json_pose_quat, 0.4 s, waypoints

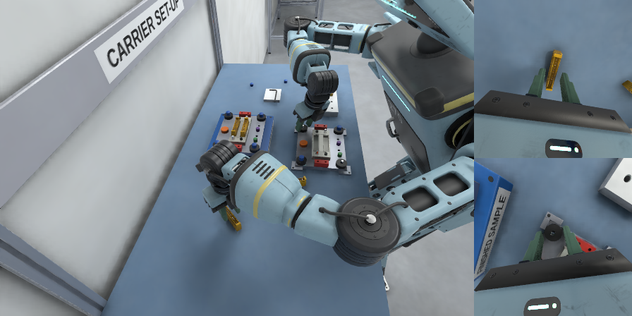R 360 -155 36, 14 -24 -96, -87 -49 0, 39. L 624 204 42, 0 0 -100, -84 -55 0, 30. Base. Camera 553 613 670, 6 -70 -71, -100 0 -9
{"right": {"position": [0.360, -0.155, 0.036], "rotation": [0.069, 0.856, -0.499, 0.121], "gripper": 0.039}, "left": {"position": [0.624, 0.204, 0.042], "rotation": [0.001, -0.880, 0.476, 0.000], "gripper": 0.030}, "base": [0.000, 0.000, 0.000]}

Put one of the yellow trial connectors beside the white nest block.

{"right": {"position": [0.360, -0.155, 0.056], "rotation": [0.068, 0.857, -0.497, 0.120]}, "left": {"position": [0.625, 0.203, 0.027], "rotation": [-0.002, -0.877, 0.481, 0.000]}}
